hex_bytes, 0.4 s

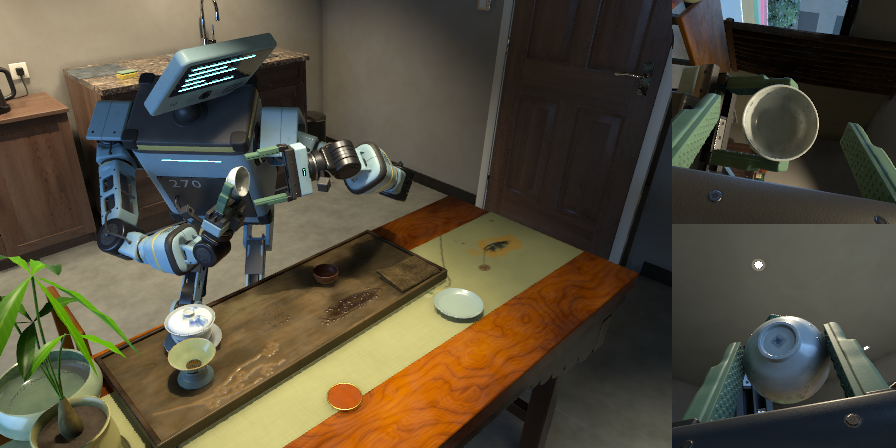R -221 478 1066, 38 -91 -13, -32 0 -95, 62. L -178 471 1061, -93 9 -35, -12 -99 9, 96. Camera 799, 0 48 88, 100 0 0

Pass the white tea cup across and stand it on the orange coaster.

8008008008008008008757A480093A7FC7E2802209
